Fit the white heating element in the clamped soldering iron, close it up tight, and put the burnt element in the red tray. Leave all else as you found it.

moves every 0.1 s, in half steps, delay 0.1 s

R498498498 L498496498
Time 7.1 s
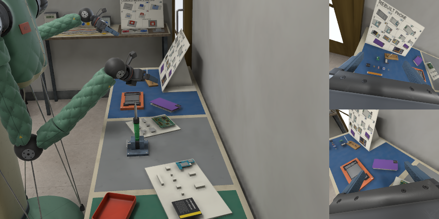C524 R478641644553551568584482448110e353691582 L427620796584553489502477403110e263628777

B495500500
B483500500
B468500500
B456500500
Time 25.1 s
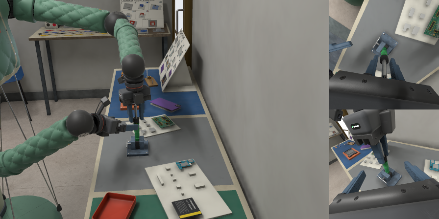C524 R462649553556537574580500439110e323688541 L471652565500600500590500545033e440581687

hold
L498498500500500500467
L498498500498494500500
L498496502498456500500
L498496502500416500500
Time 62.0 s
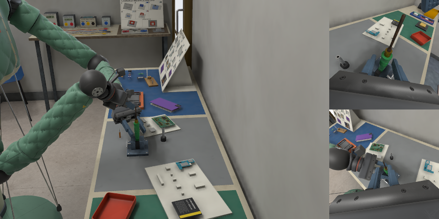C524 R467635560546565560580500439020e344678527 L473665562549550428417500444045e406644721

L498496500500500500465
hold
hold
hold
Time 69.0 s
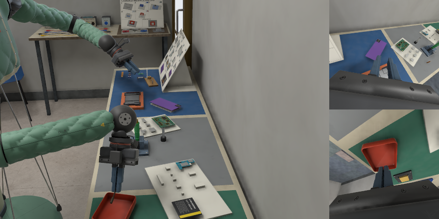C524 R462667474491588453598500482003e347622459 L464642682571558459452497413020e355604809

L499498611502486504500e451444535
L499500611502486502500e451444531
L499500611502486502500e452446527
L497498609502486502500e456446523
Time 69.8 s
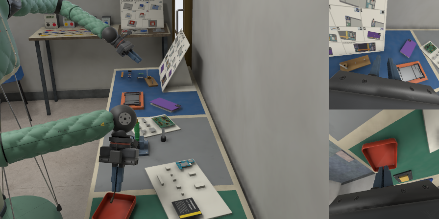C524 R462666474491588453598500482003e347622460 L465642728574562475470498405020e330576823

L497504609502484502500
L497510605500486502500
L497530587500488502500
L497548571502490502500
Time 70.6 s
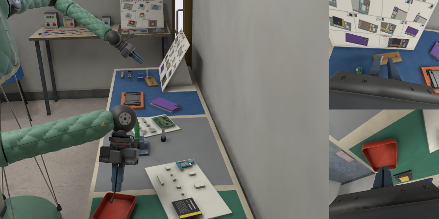C524 R462666474491588453598500482003e347622460 L465657766575565489486499401020e322567826

L498520498
hold
hold
hold
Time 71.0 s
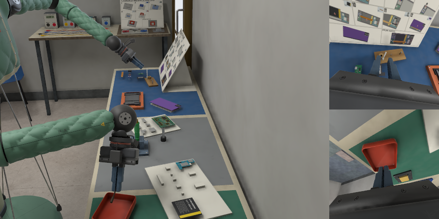C524 R462666474491588453598500482003e347622460 L465663767575565489486499401020e323570825

hold
R498500498 L498496496
R497500494
L498496496
hold
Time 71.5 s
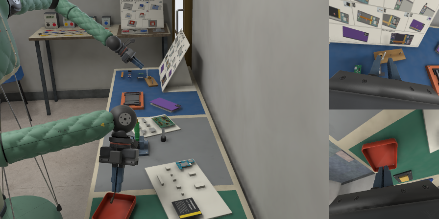C524 R462667474491588453598501482003e347622460 L465663766575565489486499401020e323570825

hold
R496510498 L508506497
R494522499 L520516496
R494538499 L529522493
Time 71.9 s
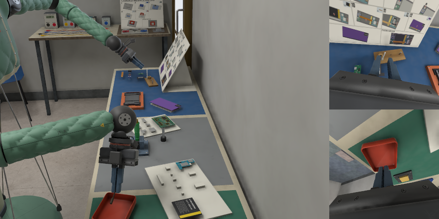C524 R462667473491588453598500482003e346622460 L465663766575565489486500401020e324572825

R494546499 L531524493e535544488
R494546499 L521518494
R498536498 L512508497
R496526498
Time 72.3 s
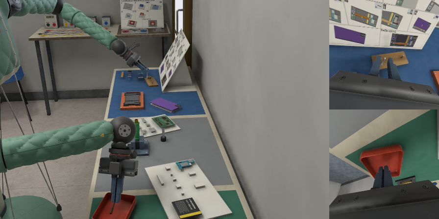C524 R461677473491588453598501482003e345625461 L473669765575565489486499401020e329579823

R496516498 L498498498
R498508500
hold
hold
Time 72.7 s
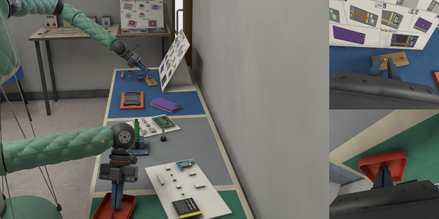C524 R461681473491588453598500482003e345627462 L473670765575565489486500401020e330579823

L498498498500498500480
L498496498
hold
hold
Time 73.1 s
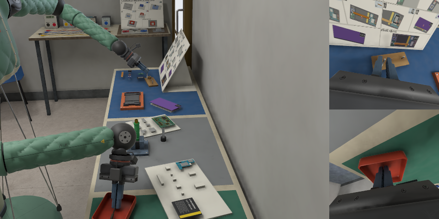C524 R461682473491588453598501482003e345627462 L473670765575565490487499401012e330580823

R498498498502500498511
hold
R498498498500500500500
hold
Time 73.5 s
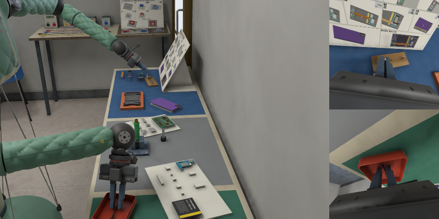C524 R461682473492588453598500482014e344627462 L473670765575565490487499401003e330580823

hold
hold
R498490498 L498486500
R498480498 L498474500
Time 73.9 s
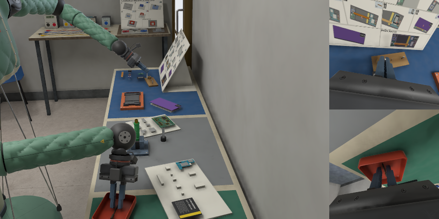C524 R461681473491588453598500482014e345627462 L473669765575565490487499401003e330580823

R498466498 L496466498
R498452498e512484495 L496458496
R498430500e513478491 L498440498
R498414504502500500500e515478492 L498422496500502500500
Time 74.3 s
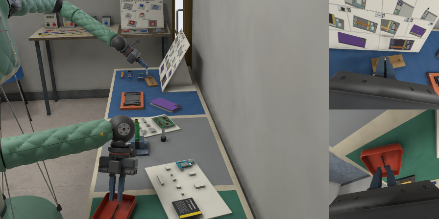C524 R461673473491588453598500482014e345624460 L473662765575565490487500401003e328576824

R498408516510502497500e513478493 L498408480500504500500
R497408528519504492540e512456481 L498402464500504500500
R498428542525506489540e509446475 L498418438500506500500
R499448552531508487540e505466485 L499436416500510500500
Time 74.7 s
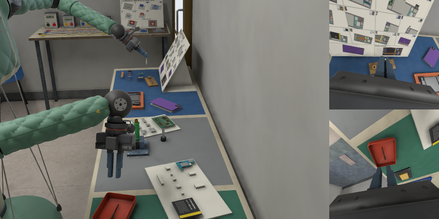C524 R461654478495592462598498480021e346617456 L473642759575565488485499401003e326569825

R500468558533508487540e498498498 L500462401500512500500
R498476561533508487527 L501480391500514498500
R498488559533508487500 L499490392500514498500
R500492558533506485500 L497492390500514500500
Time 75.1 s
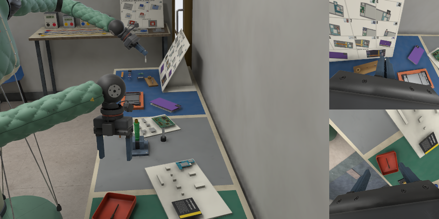C524 R461647491503599485596493473080e344613454 L473636737574565481476500403003e332575823

R498494559533506485500 L497494390500514500500e564558473
R498496559535508486500 L497494390500512500500e569556469
R500496558533508487500 L499492392500512500500
R500496560533508485500 L499492388500514500500
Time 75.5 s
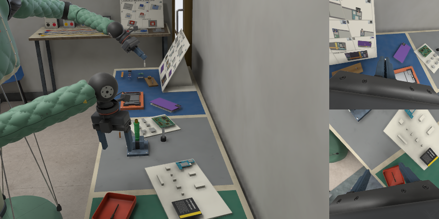C524 R461646504513599509593491466080e339618455 L473635713572565474466500406003e344586818

R500496560533506485500e483558528 L499494392500514500500
R498494559533506487500e483564534 L497494394500512498500
R498496559533508487500 L497494392498512498500
R500492558533508485500 L497492392498514500500e575546446
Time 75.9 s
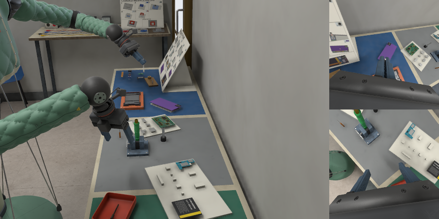C524 R462646517525592532590490458080e334628459 L473634689569565467457500410003e358598810

R500492558533506485500 L497492392500514500500e578542440
R500492556531506487500 L499492394500514500500e576542436
R498492557531508487500 L497494394500514500500e573542432
R498492557533508485500 L497494396500512500500e571538430
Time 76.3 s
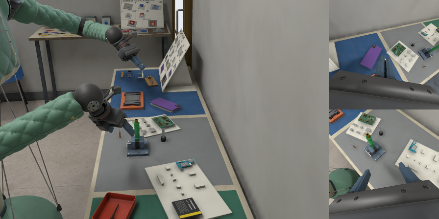C524 R462645530536578551587491451080e328639465 L473633665565565460448500415003e374608798

R498492559533506485500 L497494394500512500500e571536426
R500490556531506487500 L497492396500512498500e567532425
R500490556533508487500 L497492394500514500500e566528421
R498492557533508485500 L497492394500514500500e564524419
